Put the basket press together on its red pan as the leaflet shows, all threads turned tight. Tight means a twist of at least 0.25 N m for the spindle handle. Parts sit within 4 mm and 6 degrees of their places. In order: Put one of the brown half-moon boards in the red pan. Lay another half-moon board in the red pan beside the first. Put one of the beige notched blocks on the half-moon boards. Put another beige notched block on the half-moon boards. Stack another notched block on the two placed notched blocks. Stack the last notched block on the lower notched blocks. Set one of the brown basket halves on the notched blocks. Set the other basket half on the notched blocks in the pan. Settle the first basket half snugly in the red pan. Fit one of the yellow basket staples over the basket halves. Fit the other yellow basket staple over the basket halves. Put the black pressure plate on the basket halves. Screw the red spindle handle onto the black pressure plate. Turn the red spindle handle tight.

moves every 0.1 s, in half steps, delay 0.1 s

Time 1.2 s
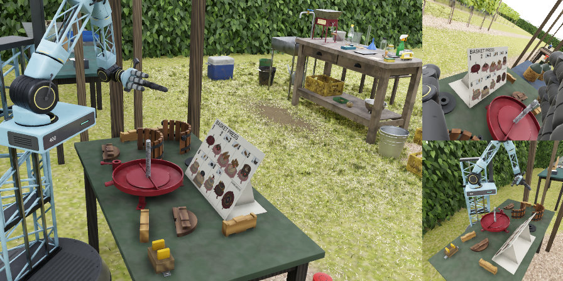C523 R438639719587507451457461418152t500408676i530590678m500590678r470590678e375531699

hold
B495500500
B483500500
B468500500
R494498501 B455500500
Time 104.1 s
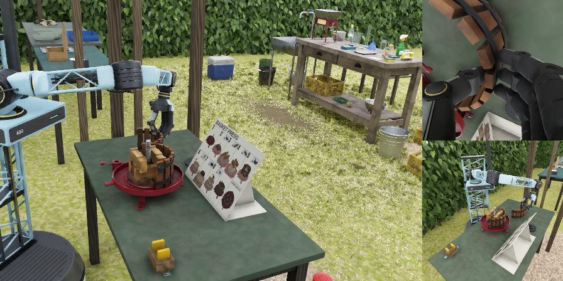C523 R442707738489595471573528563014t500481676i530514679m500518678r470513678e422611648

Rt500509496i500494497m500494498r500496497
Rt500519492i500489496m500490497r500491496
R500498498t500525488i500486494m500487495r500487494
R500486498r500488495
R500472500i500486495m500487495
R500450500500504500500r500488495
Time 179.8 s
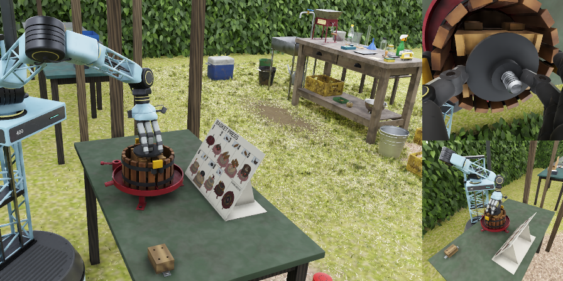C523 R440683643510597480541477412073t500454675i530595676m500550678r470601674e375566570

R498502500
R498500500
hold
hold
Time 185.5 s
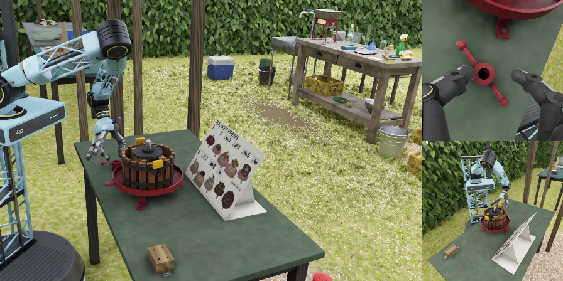C523 R398715683534580451439479424055t500460676i530625657m500538678r470620661e411576645

R506546507r500503497e519546512
R500532500r500503497
R500518500r500506494
hold
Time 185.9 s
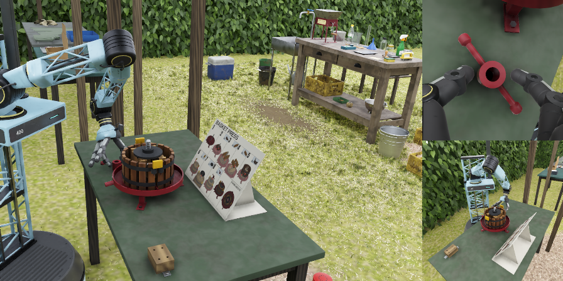C523 R399724684534580451438479424055t500460676i530625657m500538678r470617663e415585647

R500502500
hold
hold
Rt500502500m500499500
Rt500505500m500495500
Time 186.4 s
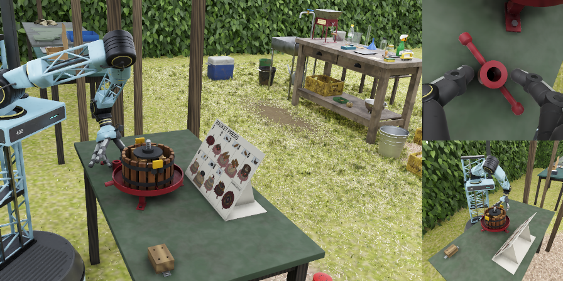C523 R399724685534580451438479424055t500460676i530625657m500538678r470619662e415585648

hold
Rt500505500m500495500
Rt500505500m500495500
Rt500505500m500496500
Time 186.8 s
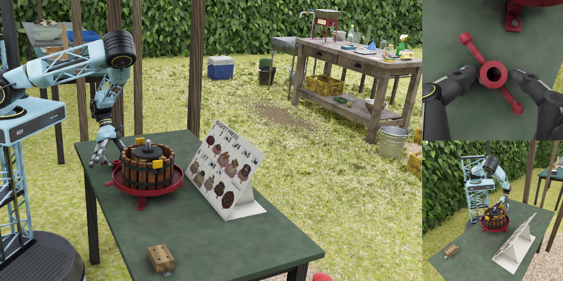C523 R399724685534580451438479424045t500464676i530625657m500533678r470619662e415585648

Rt500505500m500496500
Rt500505500m500496500
Rt500499500m500496500
Rt500505498i500499501m500493498r500505495
Rt500515495i500494505m500478492r500502498
Rt500525491i500493506m500466485r500498501
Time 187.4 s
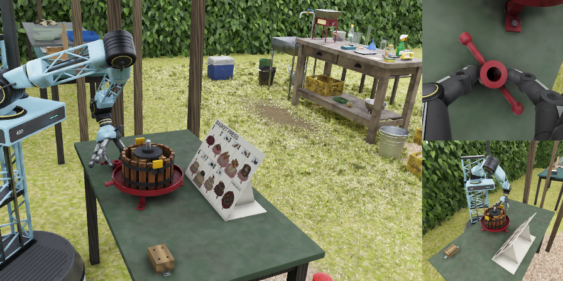C523 R399724685534580451438479424037t500468676i530625657m500528678r470619662e415585648

R500498500t500526490i500492506m500464484r500495504
R498486500t500526491i500492506r500495504
R498470500i500492506m500465485r500497502
R500444500t500526490i500492505r500498502
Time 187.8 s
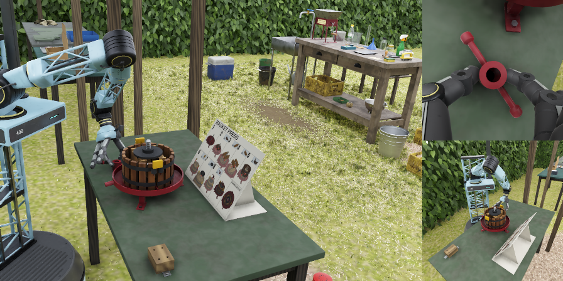C523 R399724685534580451438479424032t500470675i530616664m500526677r470611668e415585647

R500422500i500492505r500498501e471434474
R500404498i500492505r500498501e460420467
R500396498i500492505e450410465
R504392493i500492505e440406460
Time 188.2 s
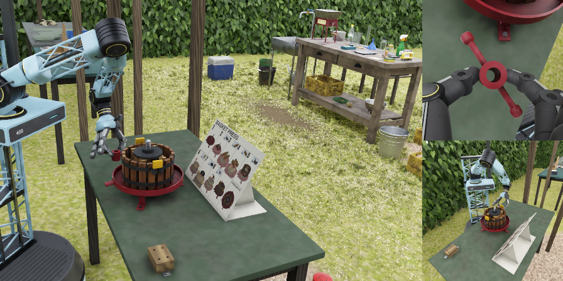C523 R399709685534580451438480424032t500470675i530606670m500526677r470606671e409571642

R513392484i500493504e432408451
R526400471500498500500e428414438
R537408459e424422431
R550420446498496499500e425434426
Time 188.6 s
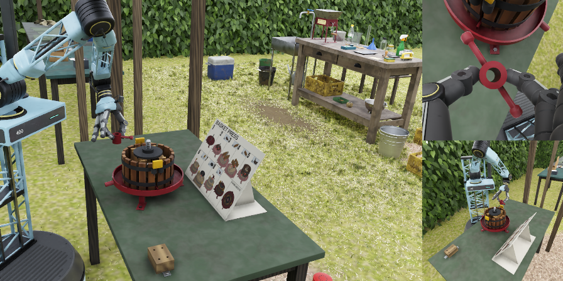C523 R402686682534581452439480423032t500470675i530598675m500526677r470603673e395552631

R556430438498496499500
R562438435500496498500
R563440432500496498500
R561442433500496498500e432468437
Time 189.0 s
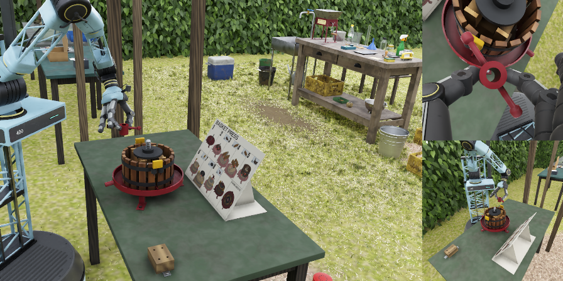C523 R414671669535580452441480422032t500470675i530597676m500526677r470603674e378539615

R561442433500496498500
R563442432500496498500
R563444432500494498500
R565454432500494498500e453492454
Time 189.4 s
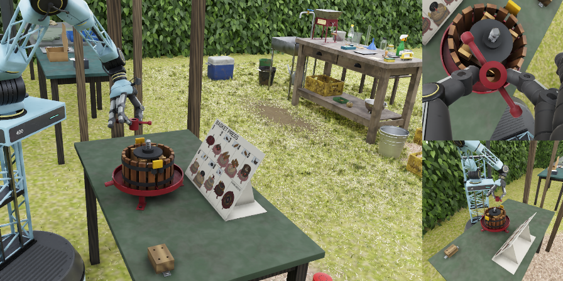C523 R427659655537581454443480420032t500470675i530597676m500526677r470603674e364533603

R563470430500496498500
R548508446500496498500
R529542470
R514552488
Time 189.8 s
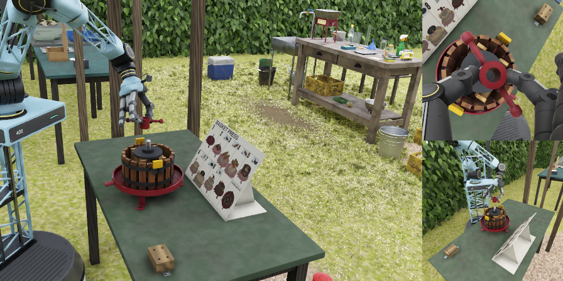C523 R439654641539581455446480418032t500470675i530597676m500526677r470603674e357533593

R503540497
R497520503
hold
hold
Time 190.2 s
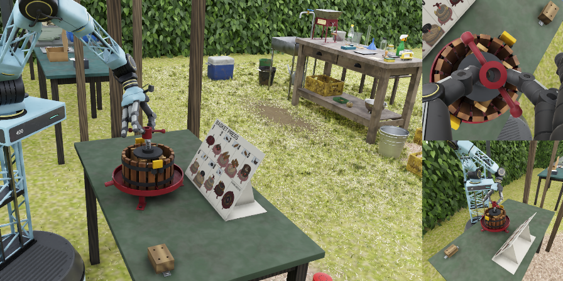C523 R441663639539580455446480418032t500470675i530597676m500526677r470603674e363537592

hold
R500498500
R502502501
R504504501e511512495
R504506501e511512495
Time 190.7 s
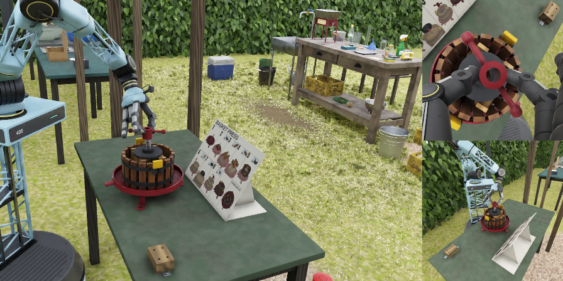C523 R442663639539580455446480418032t500470675i530597676m500526677r470603674e364538593

R504508499
R500508502
R500508500
R498510500
